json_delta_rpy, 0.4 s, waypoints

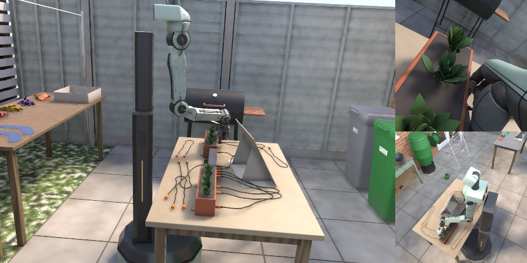R 417 220 27, -11 -6 -99, 37 92 -10, 2, tips 16 40 128, 24 70 132, 8 54 76, -14 52 67. Base. Camera -35 -1981 803, 12 95 -30, 99 -11 5

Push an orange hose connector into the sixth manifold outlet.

{"arm": {"position": {"x": 6.5, "y": 3.6, "z": 35.0}, "rotation": {"roll": 0.0, "pitch": -0.1, "yaw": 0.4}, "grip": 0.12, "thumb": {"thumb_x": 5.2, "thumb_y": -6.8, "thumb_z": 0.0}, "index": {"index_x": -1.1, "index_y": 8.3, "index_z": -1.3}, "middle": {"middle_x": 0.0, "middle_y": -2.4, "middle_z": 10.6}, "ring": {"ring_x": 0.0, "ring_y": -1.5, "ring_z": 7.4}}, "base": {"forward": 0.1, "left": 0.0, "turn_left": 0.0}}
